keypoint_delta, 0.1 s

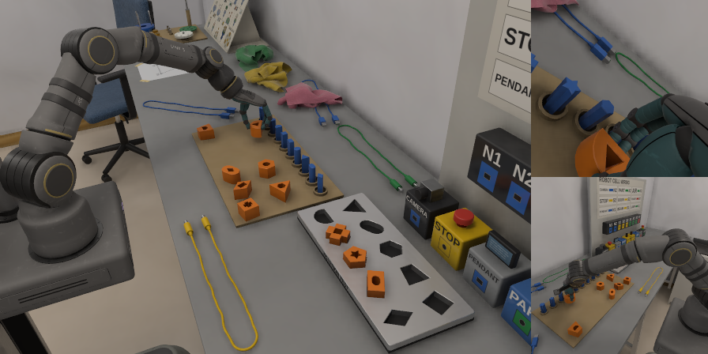R -67 578 1103, 0 100 0, 100 0 -4, 26, tips 13 18 105, 20 57 106, 6 56 106. Base. Camera 635, -4 56 82, 100 7 0

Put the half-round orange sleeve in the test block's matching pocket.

R511454470516501499486501502t502522494i499489497m499489496 B500500500
